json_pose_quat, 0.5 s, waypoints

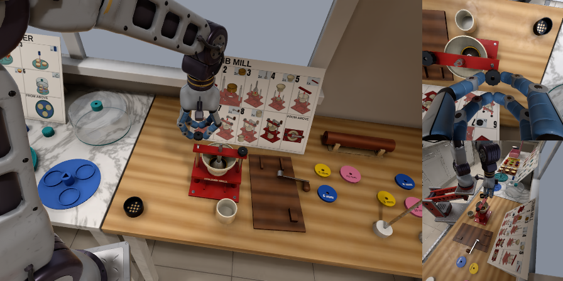R 588 -347 212, 0 0 -100, 20 98 0, 21, tips 18 -18 146, 18 19 146, -18 7 143, -18 -7 143. Base. Camera 126 -239 708, 63 -20 -75, -23 -97 7
{"arm": {"position": [0.588, -0.347, 0.212], "rotation": [0.001, -0.102, -0.995, 0.001], "gripper": 0.021, "thumb": [0.018, -0.018, 0.146], "index": [0.018, 0.019, 0.146], "middle": [-0.018, 0.007, 0.143], "ring": [-0.018, -0.007, 0.143]}, "base": [0.000, 0.000, 0.000]}

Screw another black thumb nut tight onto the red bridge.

{"arm": {"position": [0.582, -0.347, 0.208], "rotation": [0.000, -0.103, -0.995, 0.001], "gripper": 0.006, "thumb": [0.018, -0.010, 0.144], "index": [0.018, 0.007, 0.143], "ring": [-0.018, -0.006, 0.143]}, "base": [0.000, 0.000, 0.001]}
